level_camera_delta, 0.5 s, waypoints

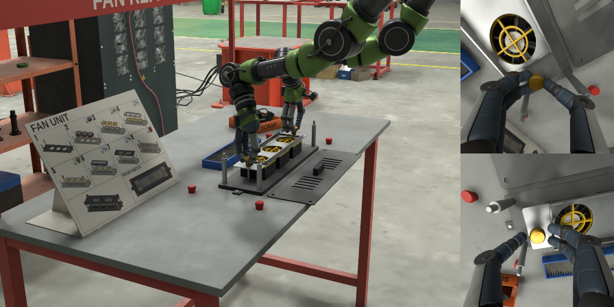R 205 561 1915, 0 100 -1, -55 -1 -84, 33, tips 0 -25 145, 12 25 146, -12 24 147. L 43 563 1608, 0 100 1, 43 1 -90, 15, tips 0 17 144, 12 -17 146, -12 -14 145. Base. Camera 647, 0 32 95, 100 1 0

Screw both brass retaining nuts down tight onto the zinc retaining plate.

R499500500500368501499t500499500i500500500m500500500 L501499500500607501485t500478490i500520491m500516493 B500500500
